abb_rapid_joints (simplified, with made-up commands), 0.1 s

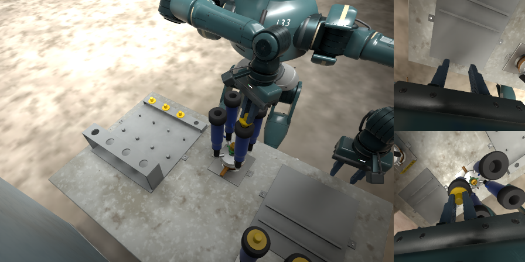R joints 118 -3 -99 76 -68 91 -73, 436 80 1072, 12 -8 -99, -51 -86 1, 14. L joints 101 74 -99 108 -87 90 -147, 416 367 950, 1 0 -100, -4 -100 0, 40. Torso joints 363. Base. Camera 868 186 1537, -54 -34 -77, -48 88 -5
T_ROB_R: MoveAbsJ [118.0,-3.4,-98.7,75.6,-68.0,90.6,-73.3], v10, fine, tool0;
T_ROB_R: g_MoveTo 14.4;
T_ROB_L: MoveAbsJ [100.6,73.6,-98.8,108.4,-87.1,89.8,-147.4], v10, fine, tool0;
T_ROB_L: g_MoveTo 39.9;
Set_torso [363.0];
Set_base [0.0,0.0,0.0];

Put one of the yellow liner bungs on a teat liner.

T_ROB_R: MoveAbsJ [117.1,-3.3,-99.4,76.5,-68.7,89.6,-72.7], v60, fine, tool0;
T_ROB_R: g_MoveTo 7.6;
T_ROB_L: MoveAbsJ [100.6,73.5,-98.8,108.4,-87.1,89.8,-147.4], v10, fine, tool0;
Set_base [-0.1,0.0,0.0];
